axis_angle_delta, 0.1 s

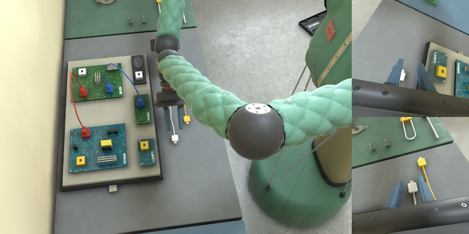R 696 -299 52, -1 -76 -64, -100 2 0, 32. L 707 148 100, 1 69 -72, 99 10 11, 32. Base. Camera 786 827 1131, -7 -57 -82, -99 13 -1

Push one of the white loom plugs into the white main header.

right position: 0.1 0.1 -0.1; rotation: -0.51 0.85 0.12 0.1
left position: -0.2 1.8 -0.3; rotation: 0.59 0.56 -0.57 9.1
base: 0.0 0.0 0.0
